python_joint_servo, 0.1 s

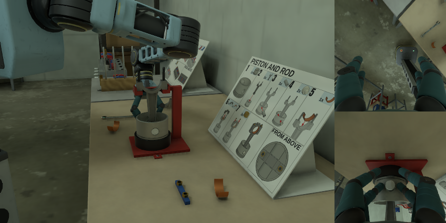R joints 71 32 -97 91 83 -103 108, 382 -188 66, -36 -36 -86, 71 -71 0, 36, tips 19 -27 132, 19 25 131, -19 22 130, -19 -22 130. L joints 146 72 -114 108 -65 113 -53, 377 346 421, 0 0 -100, 0 -100 0, 112, tips 19 66 131, 19 -66 131, -19 -66 131, -19 66 131. Torso joints 740. Base. Camera -375 -740 416, 80 50 -33, 53 -85 0
right.servo_j([1.247, 0.550, -1.691, 1.594, 1.442, -1.805, 1.882])
right.gripper.move(0.036)
right.move_thumb(0.019, -0.027, 0.132)
right.move_index(0.019, 0.025, 0.131)
right.move_middle(-0.019, 0.022, 0.130)
right.move_ring(-0.019, -0.022, 0.130)
left.servo_j([2.552, 1.264, -1.992, 1.879, -1.133, 1.979, -0.925])
left.gripper.move(0.112)
left.move_thumb(0.019, 0.066, 0.131)
left.move_index(0.019, -0.066, 0.131)
left.move_middle(-0.019, -0.066, 0.131)
left.move_ring(-0.019, 0.066, 0.131)
torso.move(0.740)
base.move(0.000, 0.000, 0.000)

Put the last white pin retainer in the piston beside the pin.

right.servo_j([1.247, 0.536, -1.690, 1.576, 1.442, -1.805, 1.879])
right.move_index(0.019, 0.026, 0.131)
